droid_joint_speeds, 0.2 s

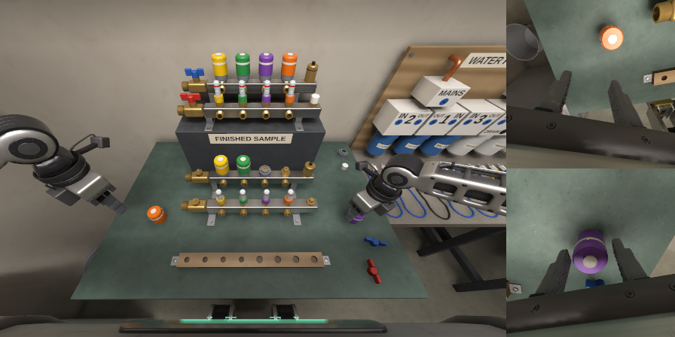R joints 59 71 -88 112 70 -69 19, 348 -325 837, 0 0 -100, 42 -91 0, 57. L joints 94 86 -106 126 83 -80 15, 318 352 953, 0 0 -100, -42 -91 0, 51. Torso joints 463. Base. Head 0 50. Camera 117 0 1332, 64 0 -77, 0 -100 0

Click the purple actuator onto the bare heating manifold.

[-0.04, -0.04, -0.02, -0.06, -0.03, 0.05, 0.00, 0.48, 0.00, -0.01, 0.00, 0.00, 0.00, 0.00, 0.00, 0.54, 0.000, 0.000, 0.000, 0.00, 0.00, 0.00]
